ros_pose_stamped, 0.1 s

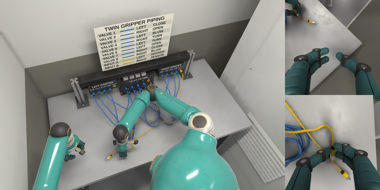R 379 -9 17, 0 -1 -100, -62 79 -1, 6, tips 0 -12 145, 12 10 146, -12 12 146. L 504 175 202, 1 0 -100, 0 100 0, 15, tips 0 17 146, 12 -16 146, -12 -15 147. Base. Camera 86 278 1128, 31 -49 -82, -83 -56 2
right_pose: {position: {x: 0.3785, y: -0.0092, z: 0.0166}, orientation: {x: 0.326, y: -0.946, z: 0.004, w: 0.002}}
right_gripper: {position: 0.0061}
right_thumb: {thumb_x: 0.0000, thumb_y: -0.0117, thumb_z: 0.1452}
right_index: {index_x: 0.0115, index_y: 0.0104, index_z: 0.1462}
right_middle: {middle_x: -0.0115, middle_y: 0.0125, middle_z: 0.1463}
left_pose: {position: {x: 0.5037, y: 0.1753, z: 0.2020}, orientation: {x: -0.002, y: 1.000, z: 0.002, w: 0.004}}
left_gripper: {position: 0.0152}
left_thumb: {thumb_x: 0.0000, thumb_y: 0.0167, thumb_z: 0.1459}
left_index: {index_x: 0.0115, index_y: -0.0160, index_z: 0.1463}
left_middle: {middle_x: -0.0115, middle_y: -0.0153, middle_z: 0.1467}
base: {forward: 0.0000, left: 0.0000, turn_left: 0.000}

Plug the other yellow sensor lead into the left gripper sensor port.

right_pose: {position: {x: 0.3785, y: -0.0092, z: 0.0176}, orientation: {x: 0.326, y: -0.945, z: 0.004, w: 0.003}}
right_gripper: {position: 0.0000}
right_thumb: {thumb_x: 0.0000, thumb_y: 0.0040, thumb_z: 0.1383}
right_index: {index_x: 0.0115, index_y: -0.0005, index_z: 0.1413}
right_middle: {middle_x: -0.0115, middle_y: 0.0005, middle_z: 0.1414}
left_pose: {position: {x: 0.5037, y: 0.1754, z: 0.2018}, orientation: {x: -0.002, y: 1.000, z: 0.002, w: 0.004}}
left_thumb: {thumb_x: 0.0000, thumb_y: 0.0175, thumb_z: 0.1457}
left_index: {index_x: 0.0115, index_y: -0.0167, index_z: 0.1465}
left_middle: {middle_x: -0.0115, middle_y: -0.0152, middle_z: 0.1467}
base: {forward: -0.0001, left: 0.0000, turn_left: 0.000}
